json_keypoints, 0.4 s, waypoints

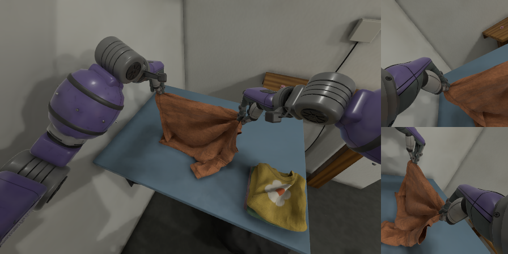R 522 -91 194, 13 18 -97, 89 41 19, 0, tips 14 37 124, 21 48 125, 6 49 125, -13 47 122. L 595 174 214, 21 -1 -98, -98 4 -21, 0, tips 14 -44 124, 21 -49 125, 4 -52 126, -13 -47 122. Base. Head 8 48. Camera 151 11 545, 66 9 -74, 14 -99 0
{"right": {"points": [506.5, -113.4, 310.9, 512.7, -95.4, 192.0, 530.5, -87.2, 195.8], "thumb": [14.3, 37.2, 124.4], "index": [21.4, 48.4, 125.1], "middle": [5.6, 48.6, 125.1], "ring": [-12.8, 47.0, 121.6]}, "left": {"points": [570.5, 175.2, 331.6, 585.4, 174.2, 212.1, 604.9, 173.3, 216.3], "thumb": [14.1, -44.0, 124.0], "index": [21.5, -48.5, 125.1], "middle": [3.9, -51.5, 126.4], "ring": [-12.6, -46.7, 121.8]}, "base": [0.0, 0.0, 0.000], "head": [0.139, 0.836]}

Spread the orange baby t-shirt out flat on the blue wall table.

{"right": {"points": [494.0, -119.7, 344.8, 500.3, -101.4, 226.0, 518.2, -93.2, 229.9], "thumb": [21.1, 80.2, 98.2], "index": [17.6, 21.8, 109.8], "middle": [5.1, 37.0, 118.2], "ring": [-12.6, 48.3, 121.5]}, "left": {"points": [550.7, 170.6, 367.2, 570.9, 169.5, 248.5, 590.2, 168.8, 253.5], "thumb": [21.2, -85.1, 97.9], "index": [18.2, -24.4, 111.6], "middle": [5.3, -35.9, 118.1], "ring": [-12.6, -47.5, 121.7]}, "base": [0.4, 0.1, 0.000], "head": [0.142, 0.835]}
